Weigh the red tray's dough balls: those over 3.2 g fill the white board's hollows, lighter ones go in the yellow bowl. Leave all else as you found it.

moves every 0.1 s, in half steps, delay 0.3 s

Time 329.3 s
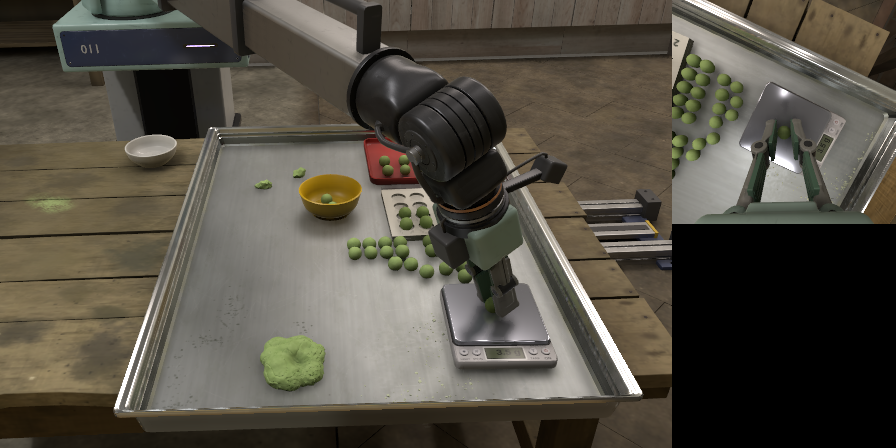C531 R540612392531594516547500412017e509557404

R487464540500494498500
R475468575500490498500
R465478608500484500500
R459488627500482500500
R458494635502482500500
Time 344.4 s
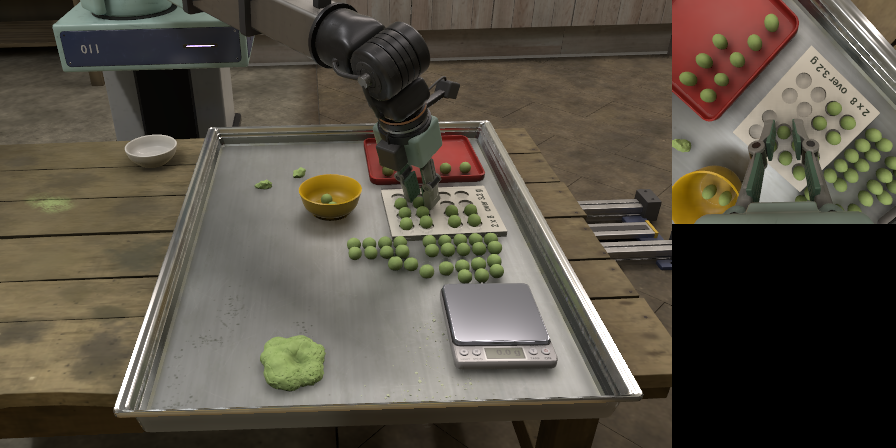C531 R528614454524593526574500433022e498559459

R519476613500502500500
R519490623
R519500623
R517508609
R515514590
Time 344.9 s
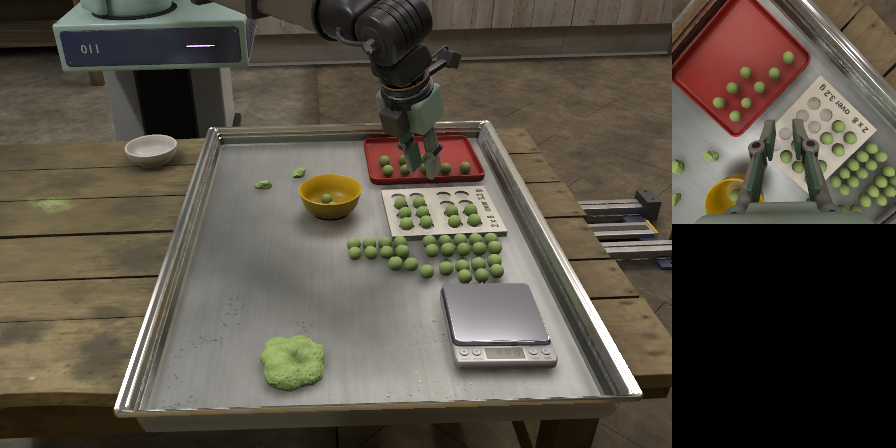C531 R530607468524594526574500433022e500553474

R509518563
R505520540502502500500
hold
hold
hold
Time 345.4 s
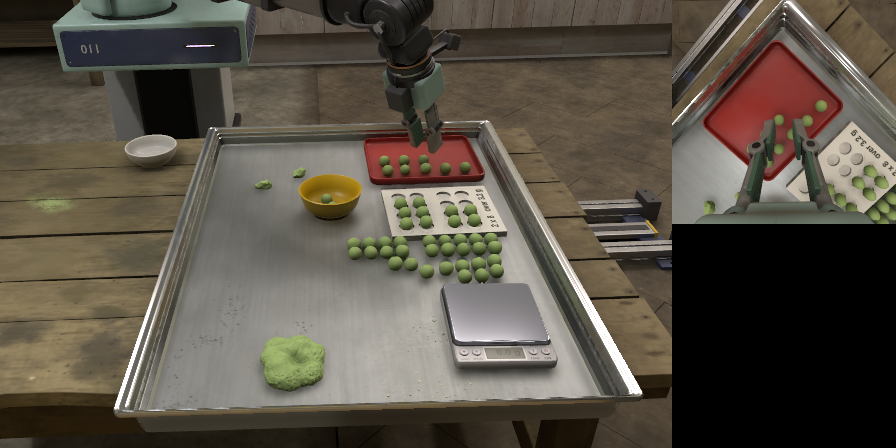C531 R533609487524594526573500432022e501555490

R500502500
hold
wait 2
R500508500
R500518500
R500524500
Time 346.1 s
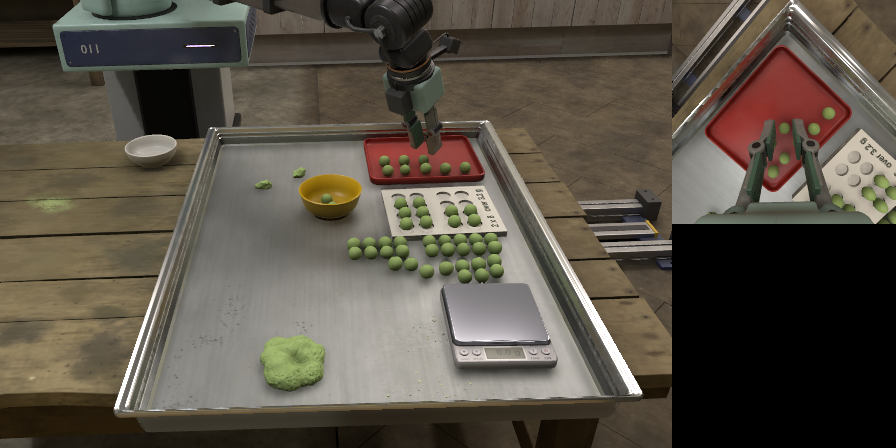C531 R533611489524593526573500431022e501556490

R500524500
R500518500
R500514500
hold
hold
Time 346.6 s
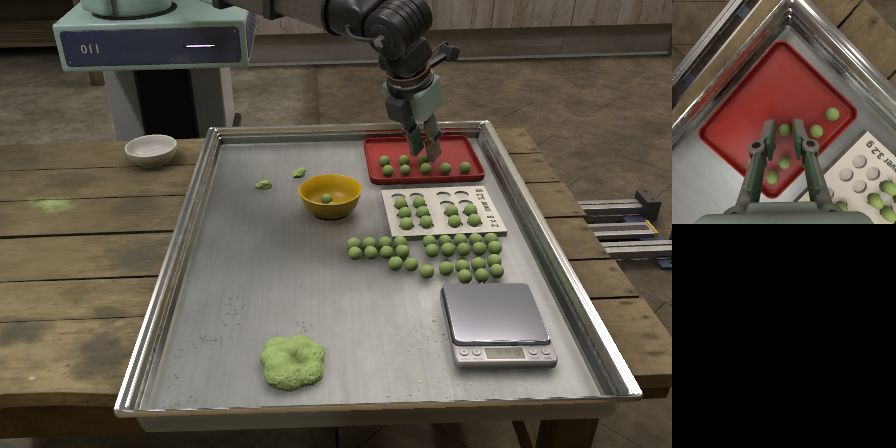C531 R533615489524593526573500432022e501559490

R500502500
R500502500500500500492
hold
hold
hold
hold
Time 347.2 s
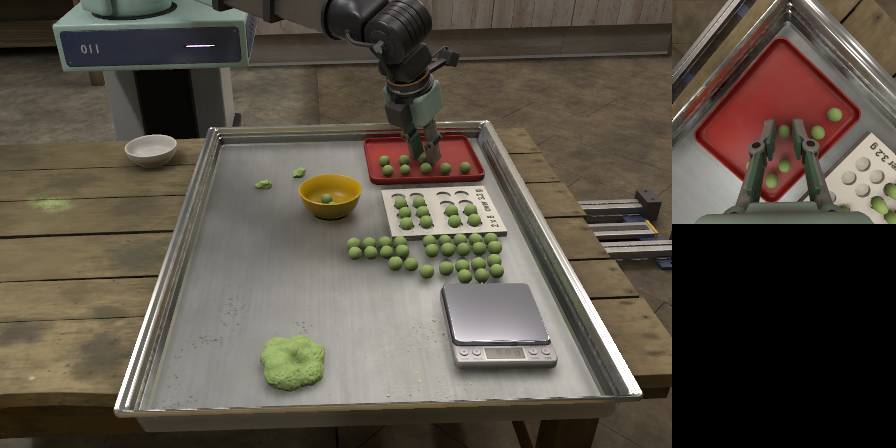C531 R533616489524593526573500431019e501560490

hold
R500484500
R499468494
R502450468498504498500
R505444436498508498500
R507454402500510500500
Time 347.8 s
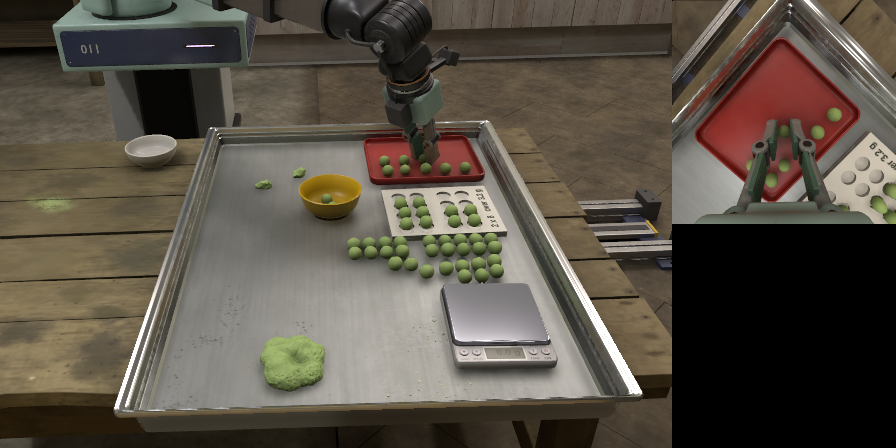C531 R533614489524593526573500432016e501559490

R510470376500512500500
R512486362500512500500
R511494356500514500500
R512500354500514500500
R512500354500514500500
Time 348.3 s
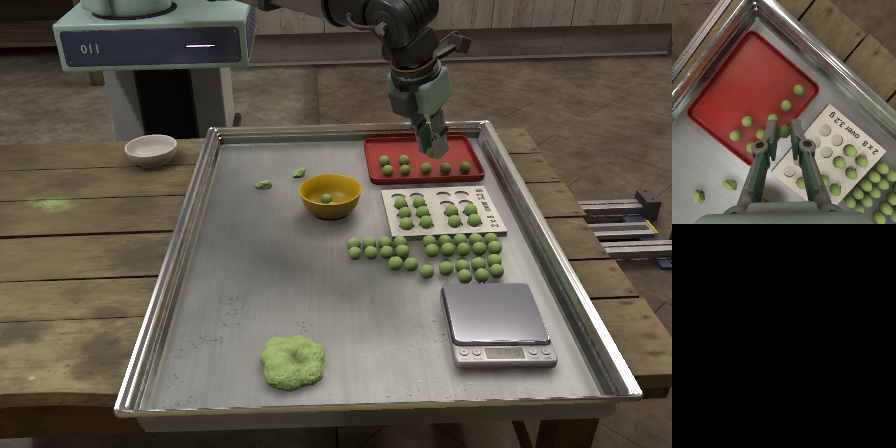C531 R535606470527593524568500427016e502552474

R512500354500512500500
R512500354500512500500
R512500354500514500500
R512500354498514500500
R513500356498514500500
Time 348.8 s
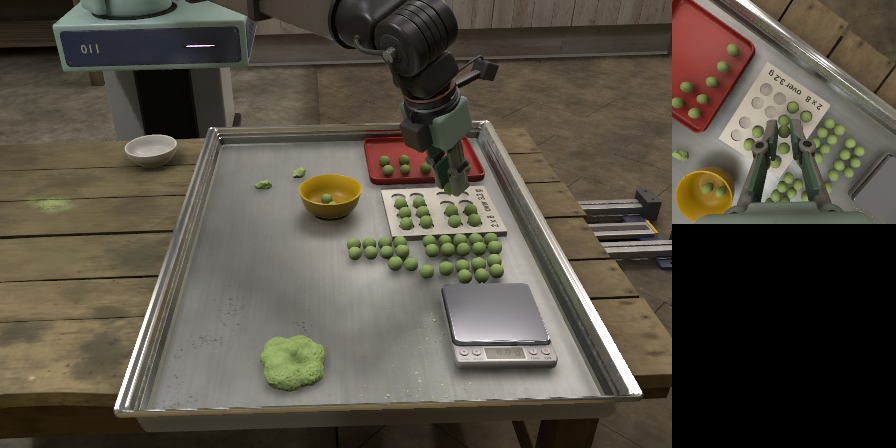C531 R537606443528593523562500422016e504552453

R511500356498514500500
R511502356500514500500
R511504360500514500500
R510512376500512500500
R510520398498512500500
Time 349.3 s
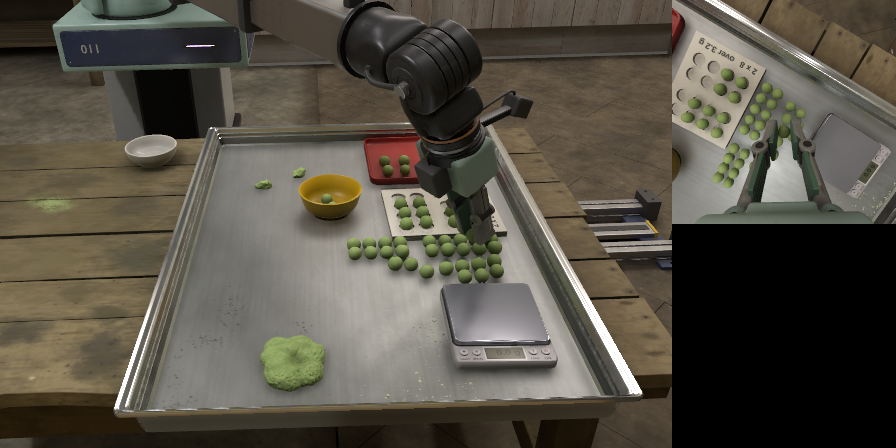C531 R539606414531593519554500416016e507552426

R506528432
R504530464
R500524486500502500500
R499516494500502500506
hold
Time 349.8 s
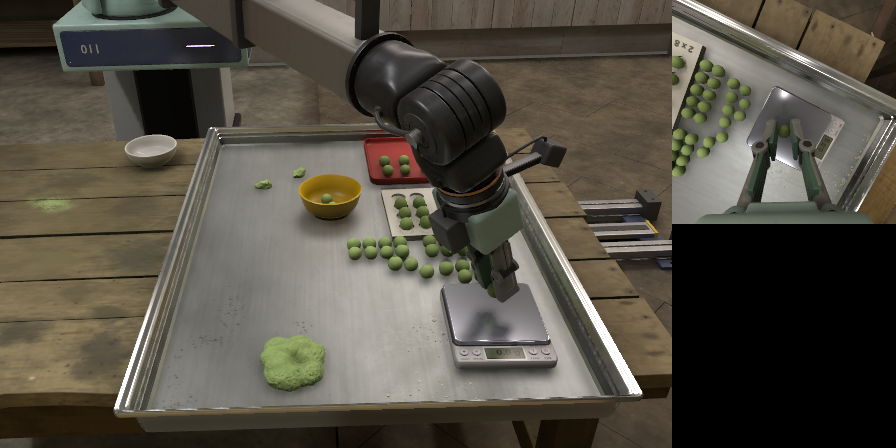C531 R541609393532593517548500412016e509554405

hold
R500500500
hold
hold
hold
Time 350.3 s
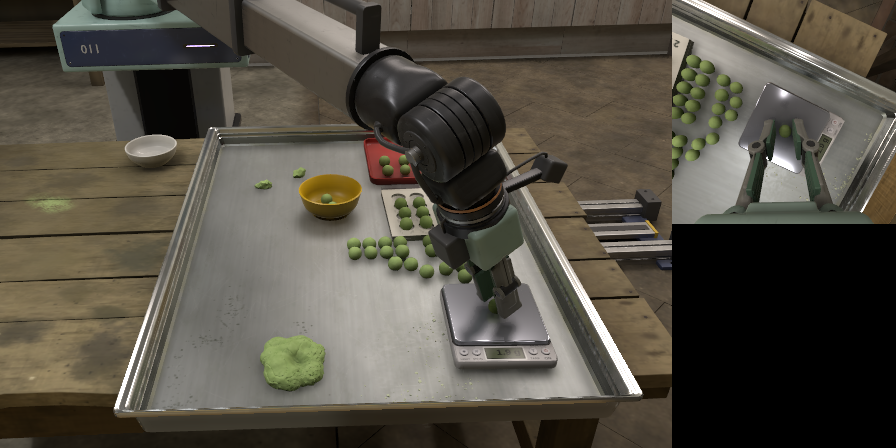C531 R541611391532593517547500412022e509557403

R500502502
hold
hold
hold
hold
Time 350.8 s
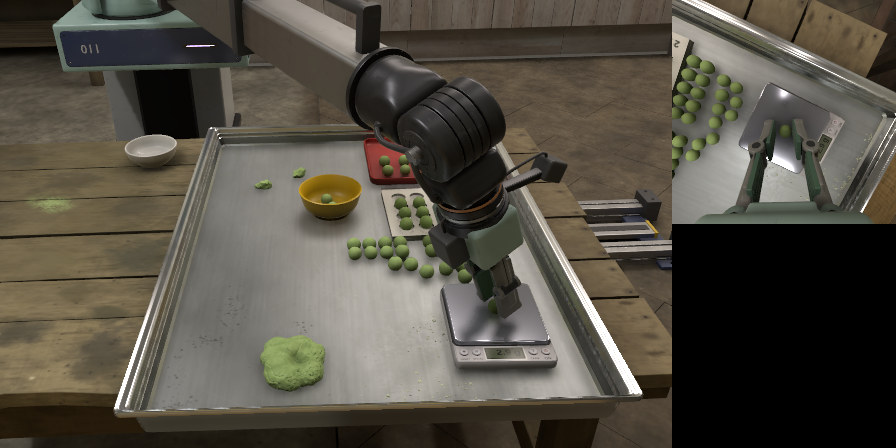C531 R541612392532593517547500412022e509557403

hold
R500500500500500502492
hold
hold
hold
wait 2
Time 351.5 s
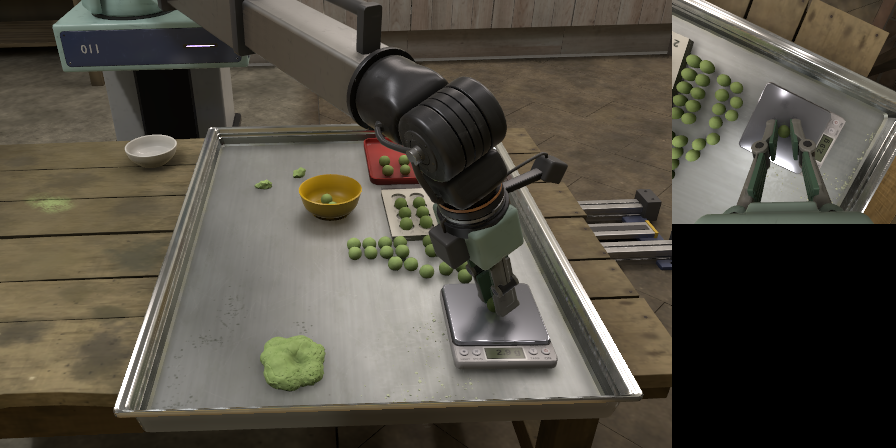C531 R541612392532593517547500412016e509557404

R500486500
R495470505
R480456531500502500500
R461452560500504500500
R441464591500506500500
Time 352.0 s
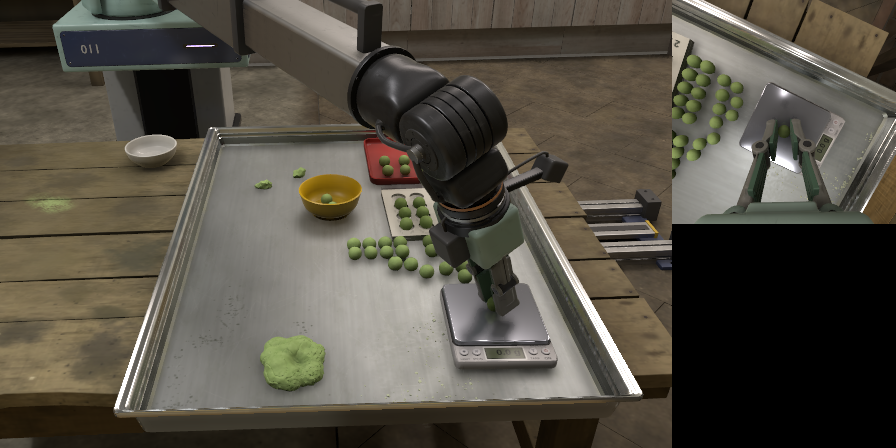C531 R541611392531594517547500412016e510557404

R428476607500508498500
R423488616500508498500
R422496620500508500500
R422498620502508500500
R420500622502508500500
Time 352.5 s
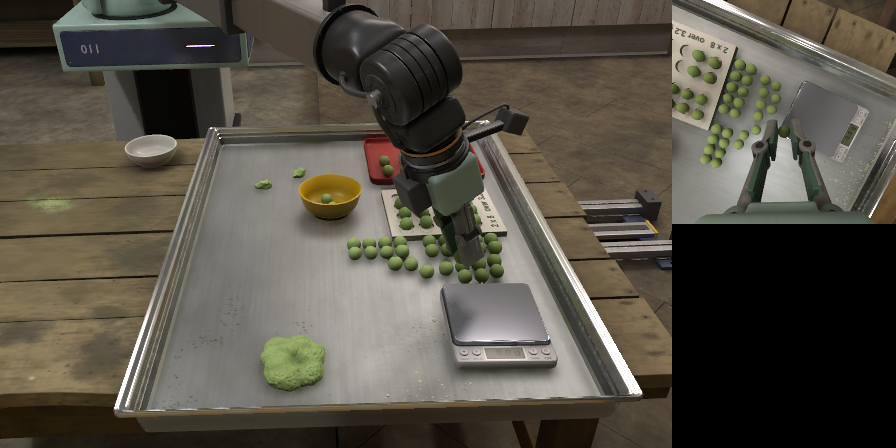C531 R530603409533593515543500410016e498550421

R420500620502508500500
R420500622500508500500
R422500620500506500500
R425502617500506500500
R433506604500506500500
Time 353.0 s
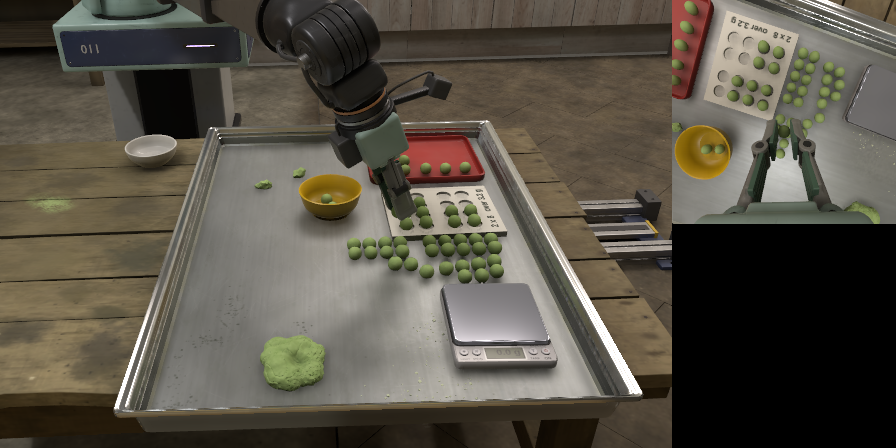C531 R514603433534593513538500407016e482550447

R442510587502508500500
R459514562502508502500
R473516540502508502500
R486512522
hold
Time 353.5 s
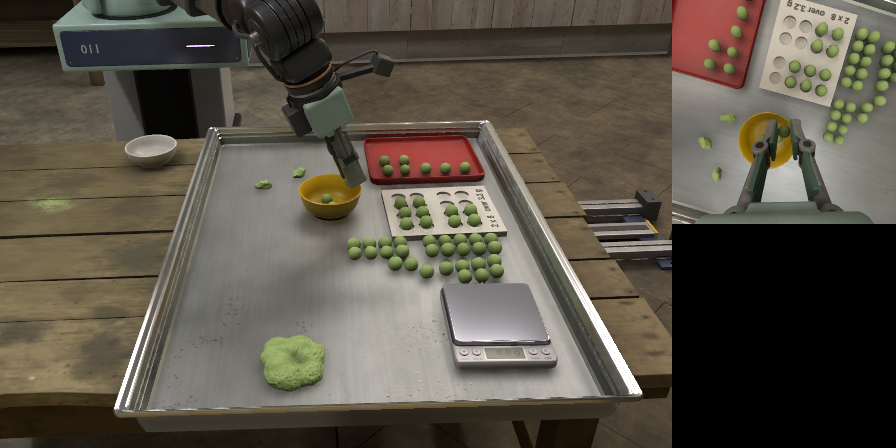C531 R501604453534593512533500406016e468551468

hold
hold
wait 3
R498514502
R496526501
R496536501
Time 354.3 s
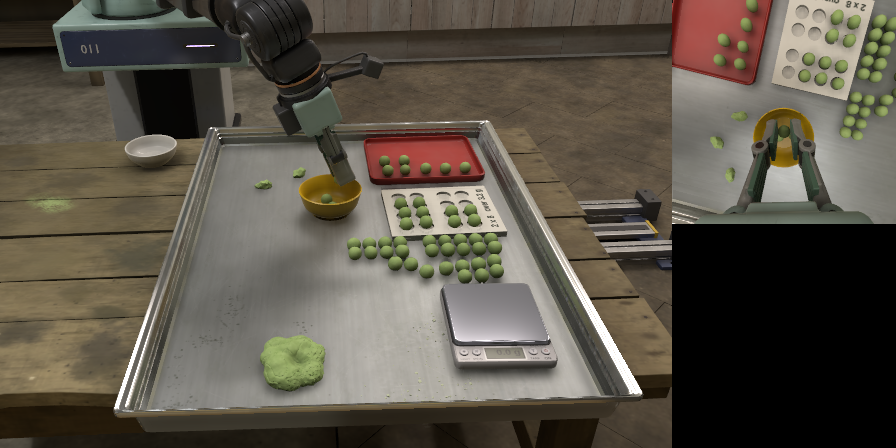C531 R499606456534593511531500405016e467552471

R498536502
R500530502
R500522500
hold
R500506500498500500506
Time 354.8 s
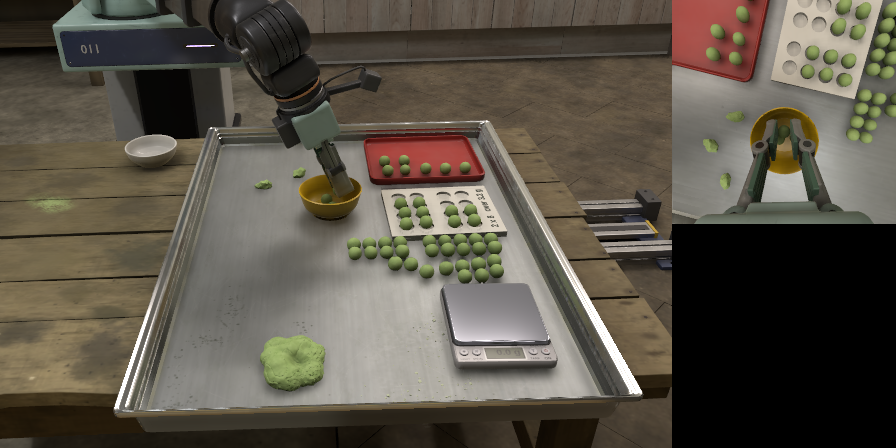C531 R498612456534593512531501405016e466557471

R500502500
hold
hold
hold
hold
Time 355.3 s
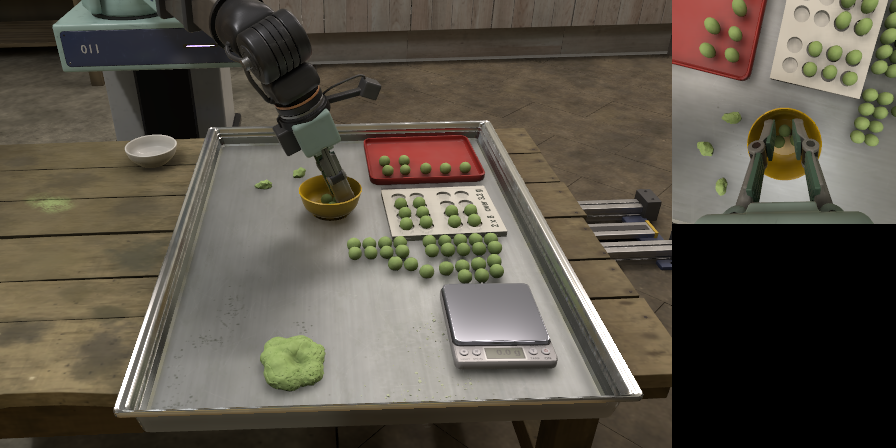C531 R499613456534593511531500405022e466558471

R500488500
R502474502
R510456514502492498500
R523446529500482498500
R547456555500474500500
R565472579500472500500
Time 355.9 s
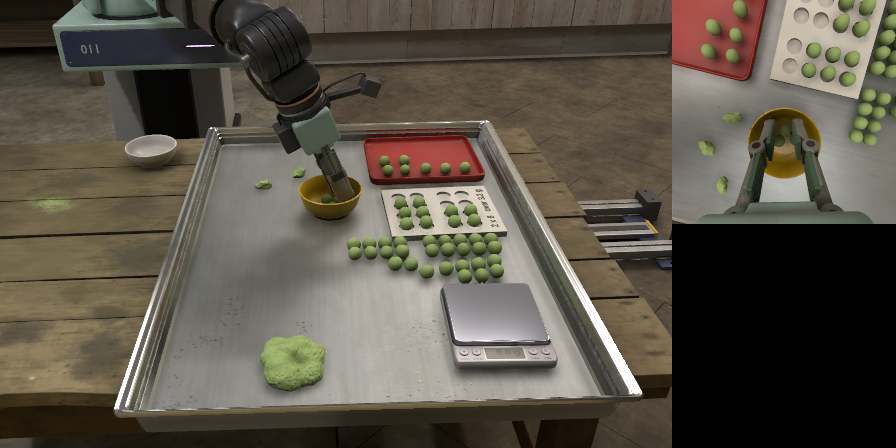C531 R499611456534593511531500405022e467555472

R579488595500470500500
R583496602500470500500
R584502600500470500500
R579510595502470500500
R567520581502470498500
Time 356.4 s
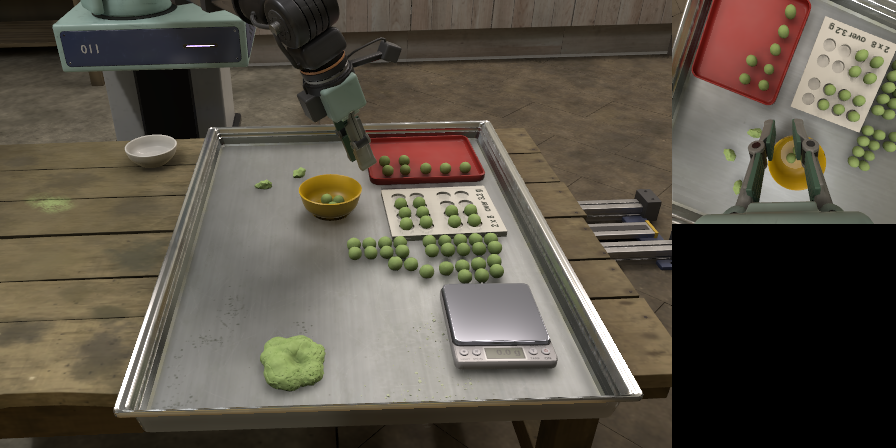C531 R508604467532593516545500411022e475551478

R552528564502470498500
R535530543500470498500
R520528524500470500500
R508518512
R503510505500488500500
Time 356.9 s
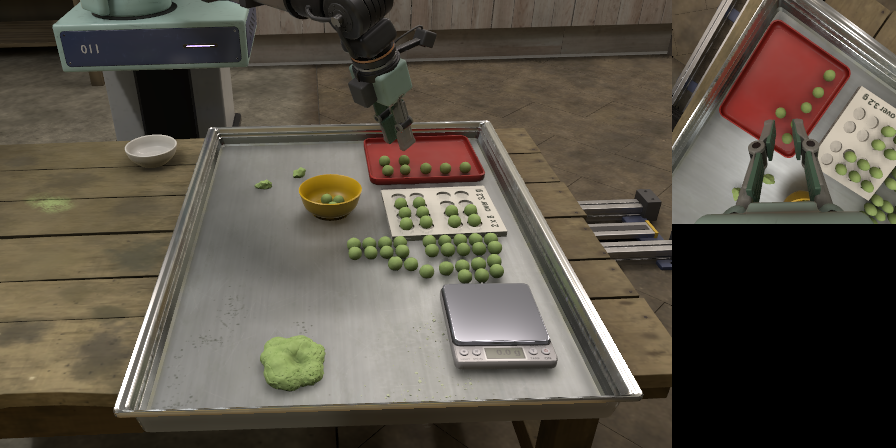C531 R524607486527593523564500424022e491554491

R500504502
hold
hold
hold
hold
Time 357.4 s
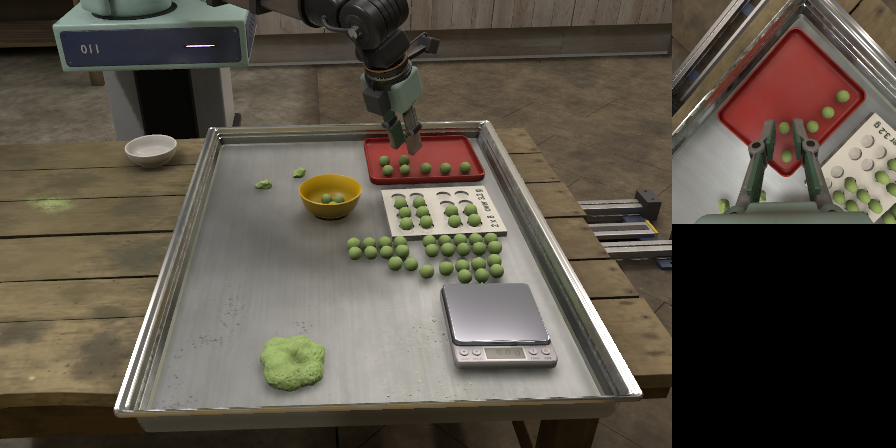C531 R525610488525593526573500432022e493556491

R500508500
R500518500
R500524500
R500524500
R500518500
R500514500
hold
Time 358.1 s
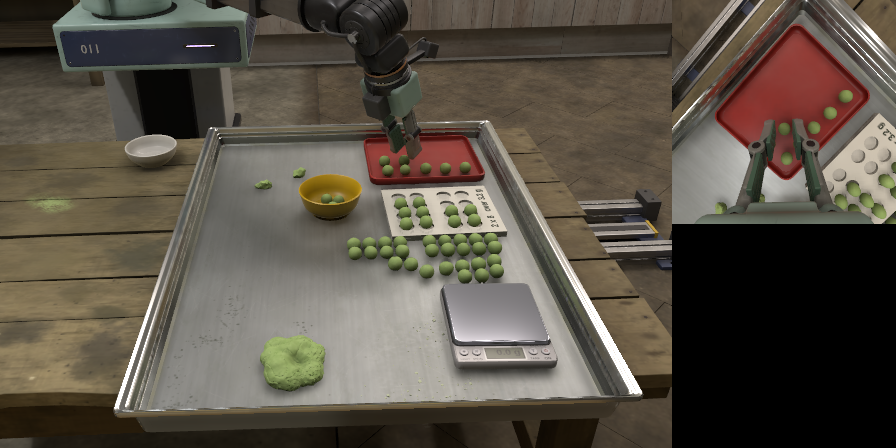C531 R525613488525593526573500432022e493558491

hold
R500502500
R500502500500500500493
hold
hold
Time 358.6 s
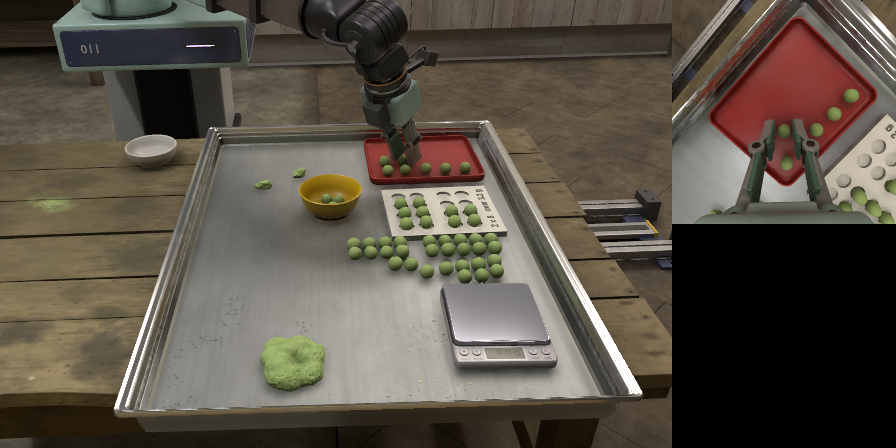C531 R525615488525593526573500432022e493560491

hold
hold
hold
R500484500
R501468494
R506450468502504500500
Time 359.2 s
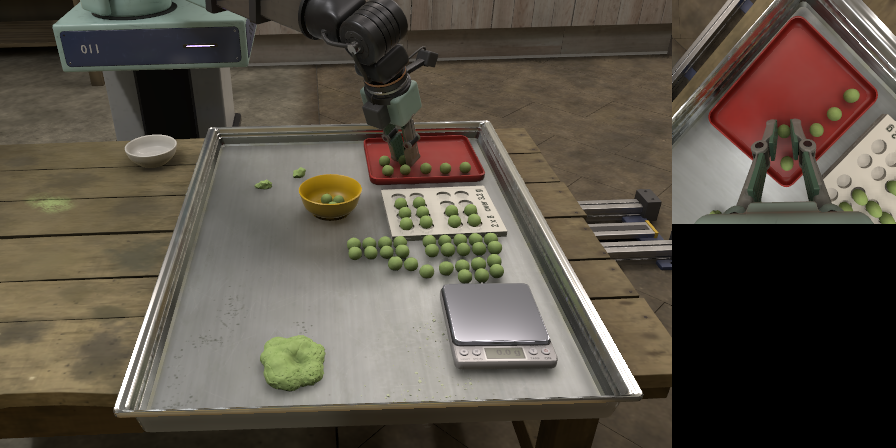C531 R525616488525593526573500432016e493560491

R511446435502508500500
R516456399500512500500
R520472376500512500500
R522486364500512500500
R523496358500514500500
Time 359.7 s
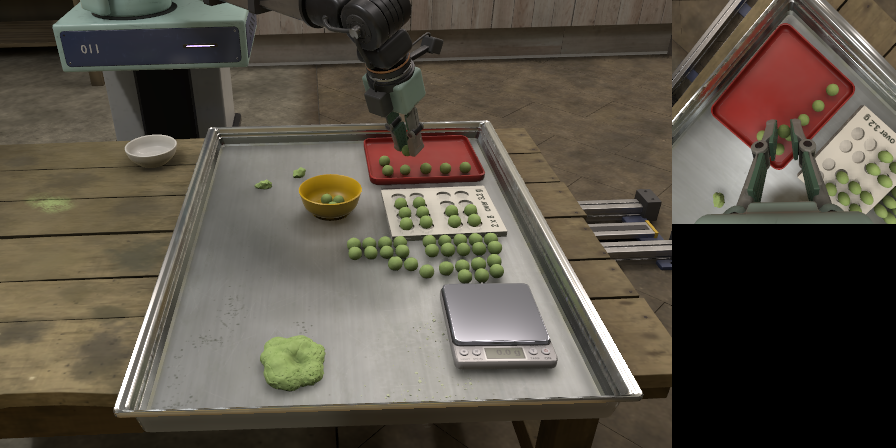C531 R526608482525593526571500430016e494555487

R523500356500514500500
R523502356500514500500
R523500356500514500500
R523500356500512500500
R523500356498514500500
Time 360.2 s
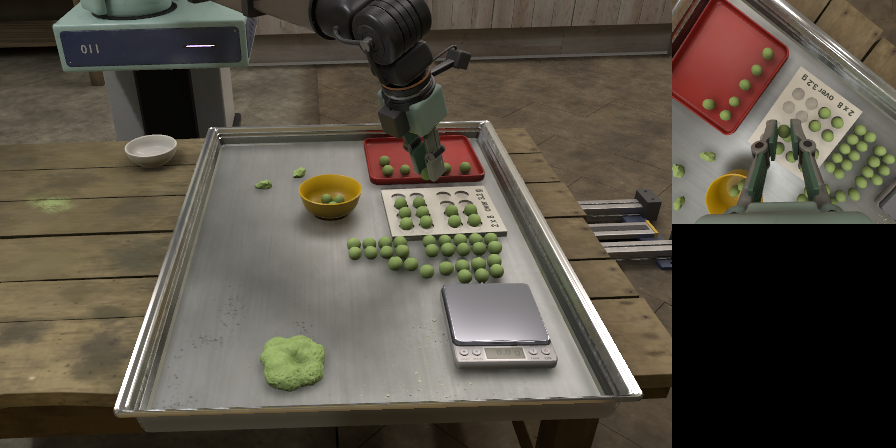C531 R531606452528593524564500423016e499552458

R523502356498514500500
R521502356498514500500
R523502356500512500500
R523502356500512500500
R522504362500514500500
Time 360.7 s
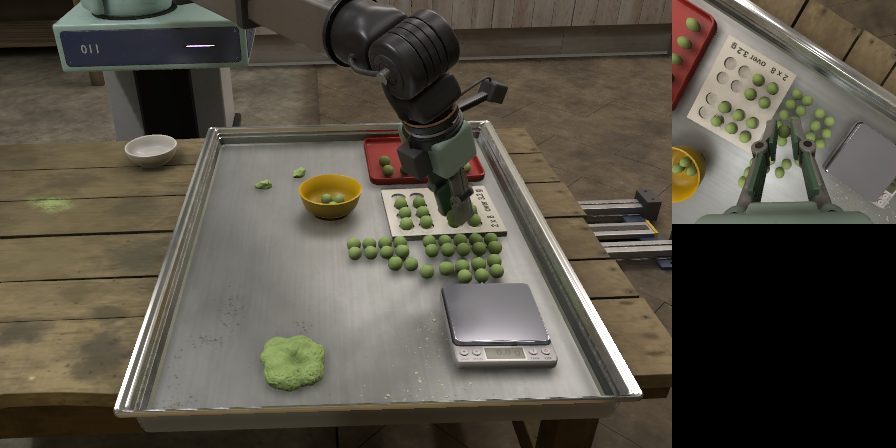C531 R535606426530593521557500418016e503552437

R520512378498514502500
R516520397498514502500
R510528433
R507530463
R502524486
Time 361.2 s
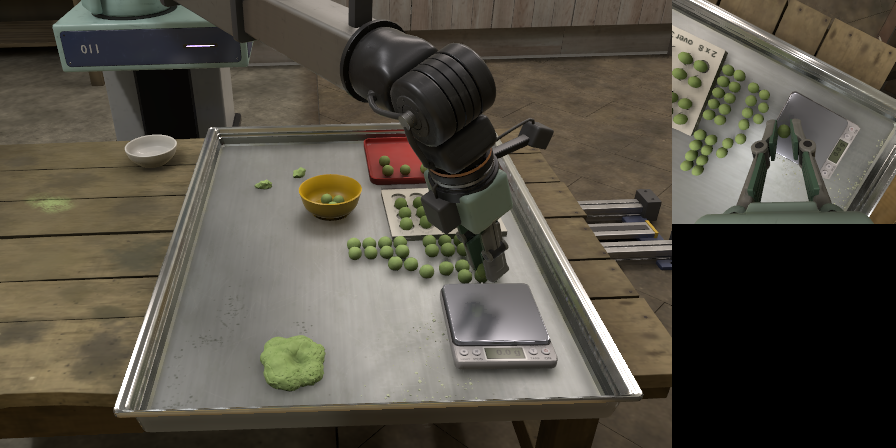C531 R540607396531593518549501413016e509554407

R501514494500500500505
R500506498
hold
hold
hold
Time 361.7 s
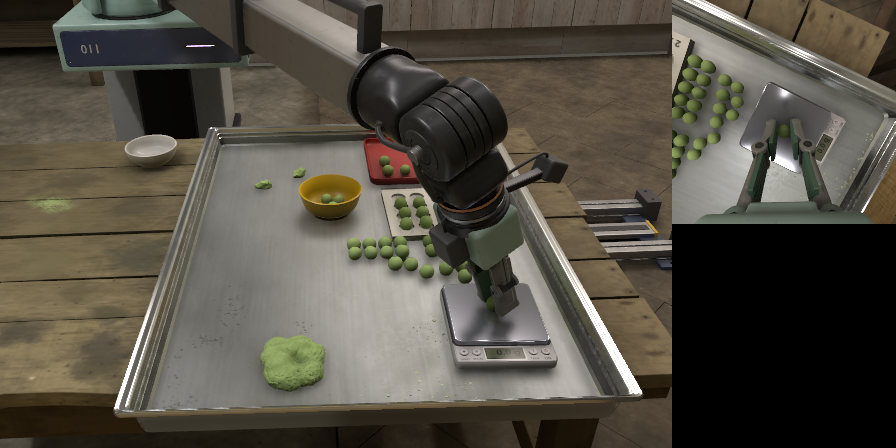C531 R541612392531593517547500412016e510557403

hold
hold
hold
hold
R500502500498502498500
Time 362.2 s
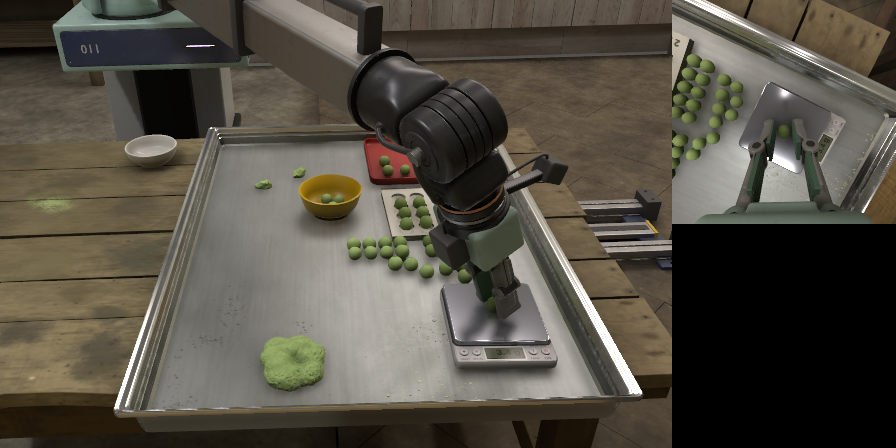C531 R541612392531593517547501412021e510558403

hold
hold
R500500500500500500500
hold
hold
R500500500500500500493
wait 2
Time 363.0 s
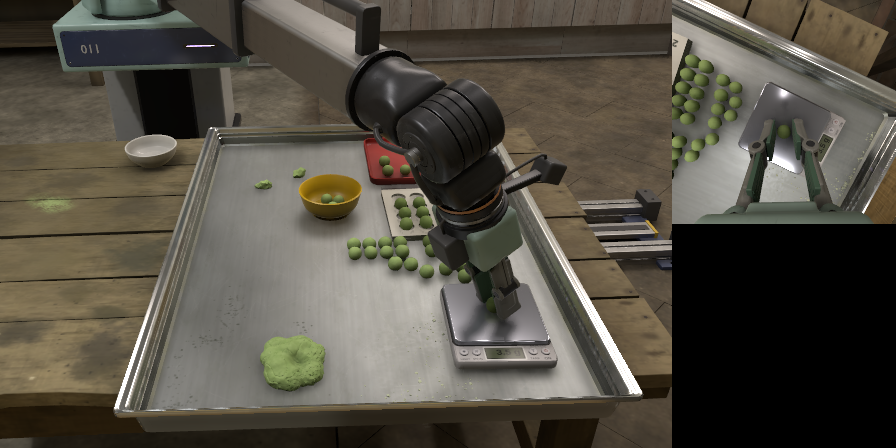C531 R541612392532593516546500411022e509558404

hold
hold
hold
R499486504
R498472512502498502500
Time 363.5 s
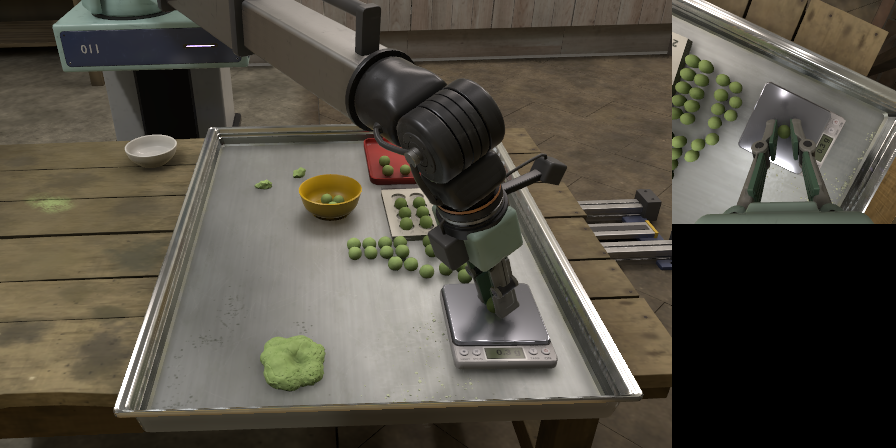C531 R541612392532593516546500411016e509558403

R497464542502492502500
R497466575500488500500
R495476609500484500500
R494486627500482500500
R492494637500482500500
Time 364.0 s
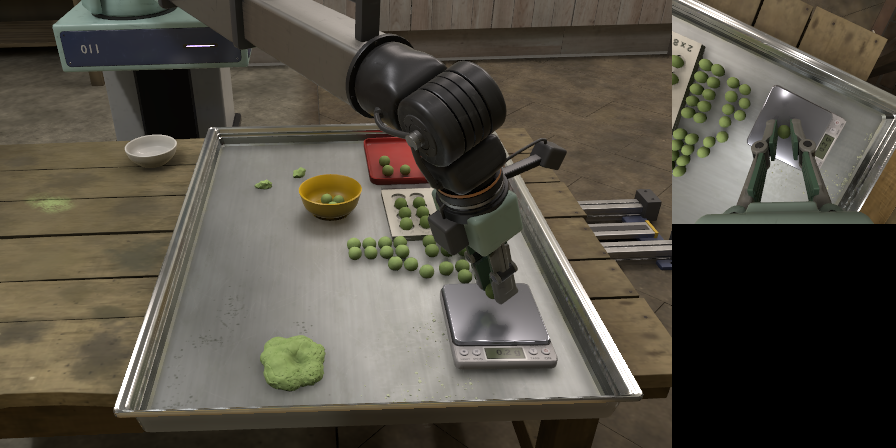C531 R540607397531593518549500413016e509554408

R492498639500482500500
R491500641500482500500
R492500639502482500500
R492500639502482500500
R493502633502482500500
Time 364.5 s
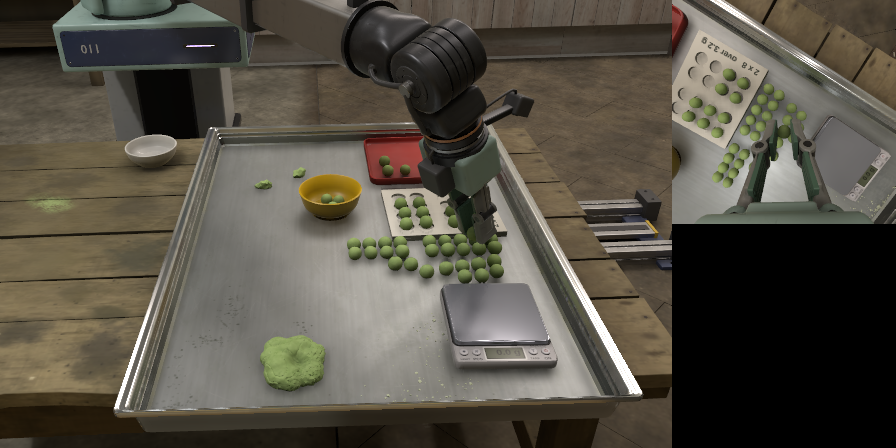C531 R539606421529593521558500419016e508552427

R493508619500482500500
R495512599500482500500
R496516570500482500500
R496518544502484500500
R498514522502488500500
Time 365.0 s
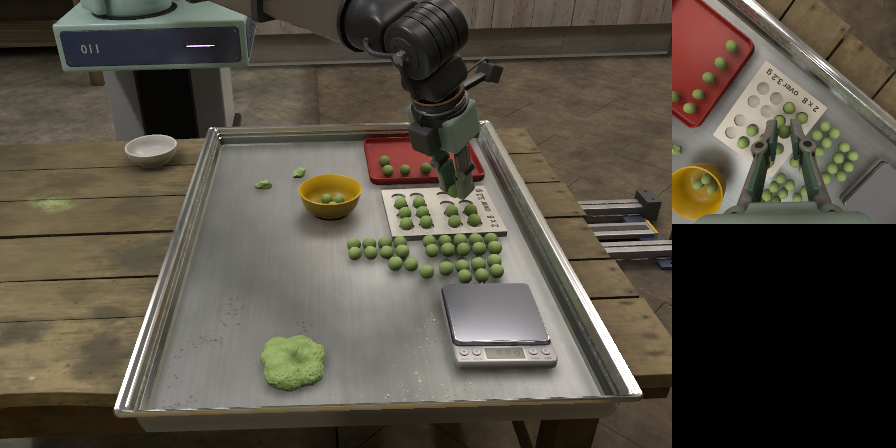C531 R538606449526593525569500427016e507553454

R500508510
hold
hold
hold
hold
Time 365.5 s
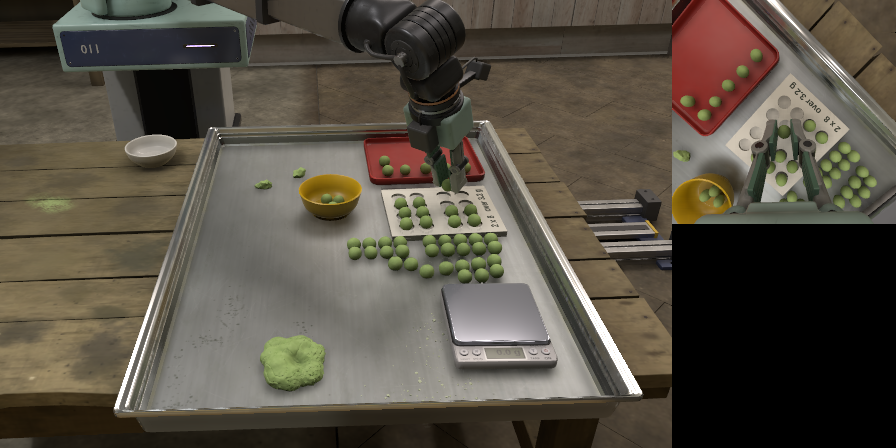C531 R537609455524593527574501433016e507555458

hold
R500510500
R500520500498500500500
R502530500
R500530500
R500524500
R500518500
hold
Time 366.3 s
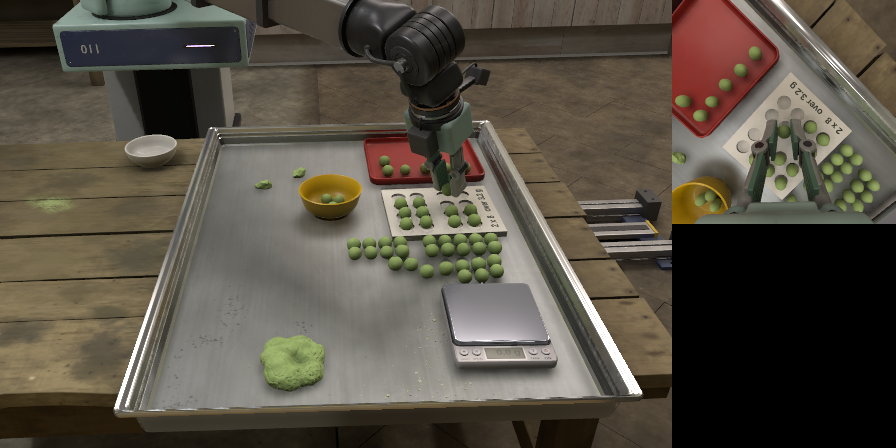C531 R537611455524593527574500433016e507557458

R500506500500500500506
hold
hold
hold
hold
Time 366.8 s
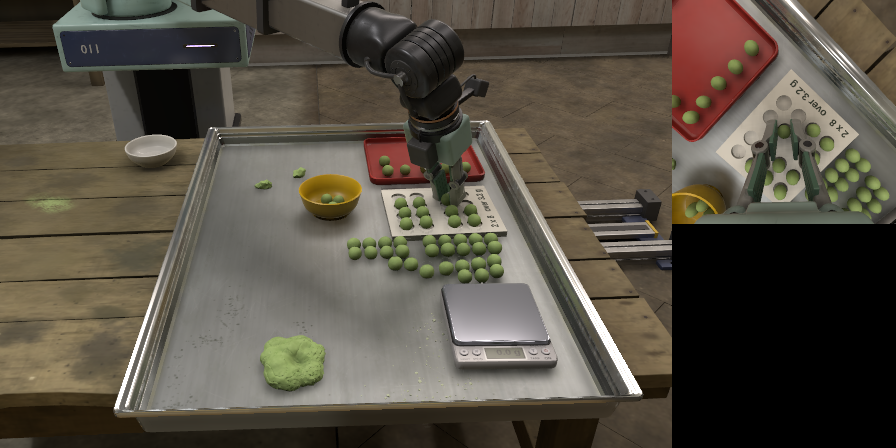C531 R537615455524593526574500433016e507560458

hold
R500486500
R497470504500502498500
R483456527
R466454557
R448464588
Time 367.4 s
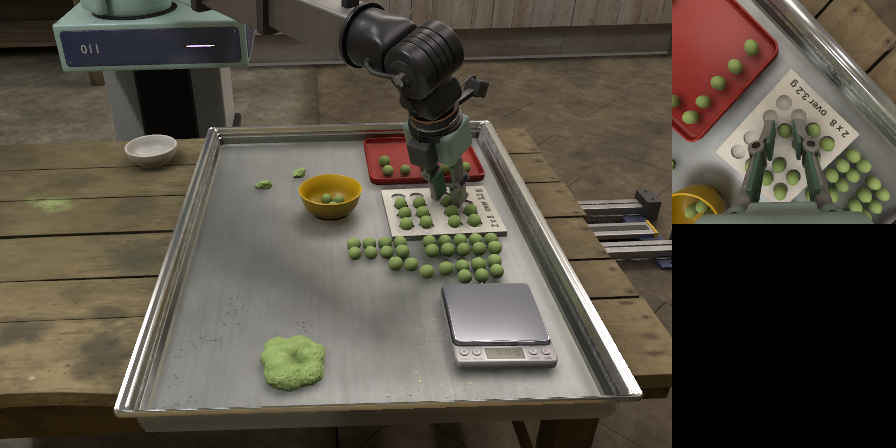C531 R537614455524593526574500433022e507558458

R436478607
R429490615
R429500613
R437508603
R448514586
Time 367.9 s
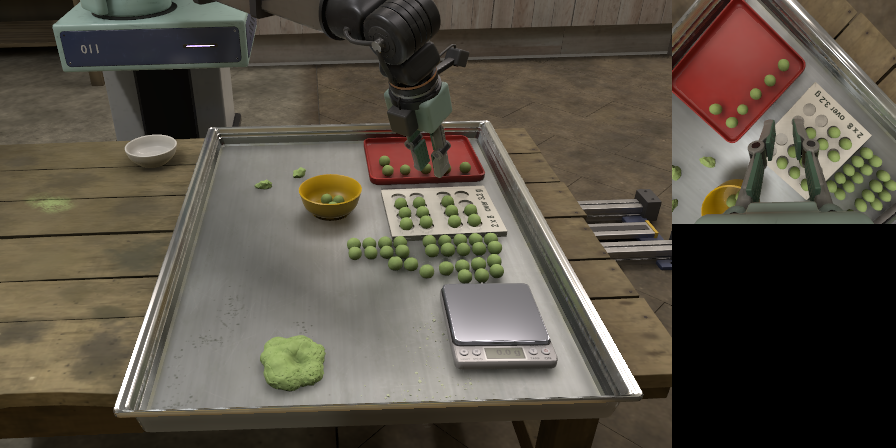C531 R531607466525593526574499433022e500553470

R463518560500502500500
R477520537
R489516518
hold
hold
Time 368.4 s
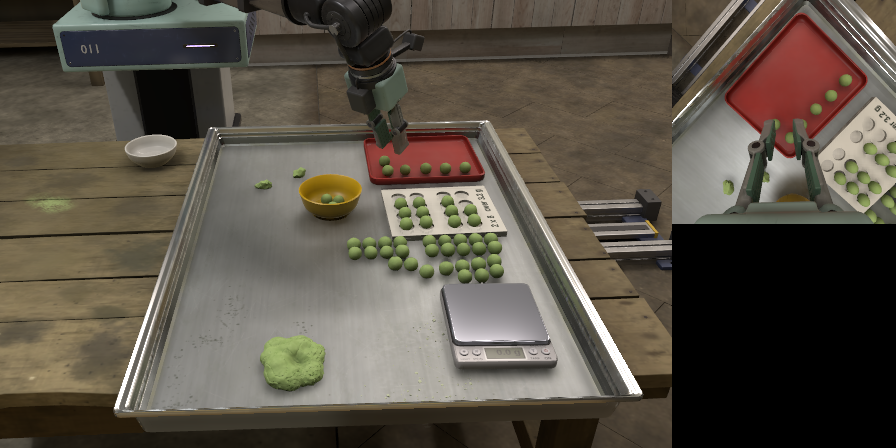C531 R519609486525593526574499432022e487554489

hold
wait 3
R500508500
R500516500502500502500
R500524500
R500524500
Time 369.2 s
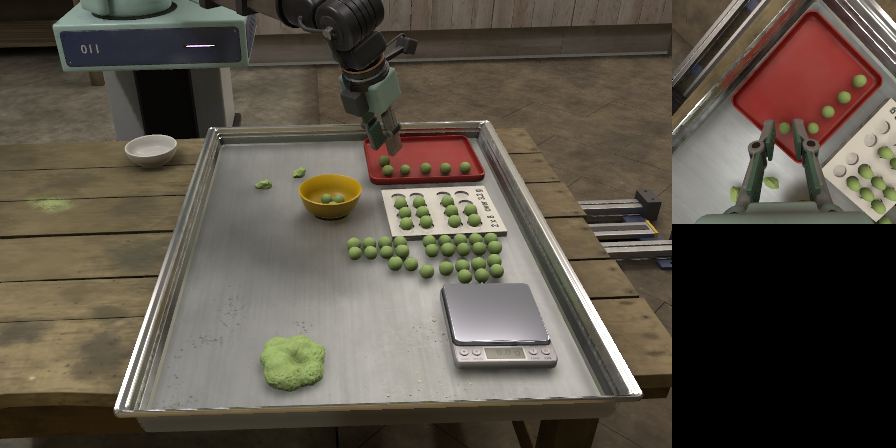C531 R517611488525593526573499432022e486556491

R500520500500500500500
R500514500
hold
R500504500
hold
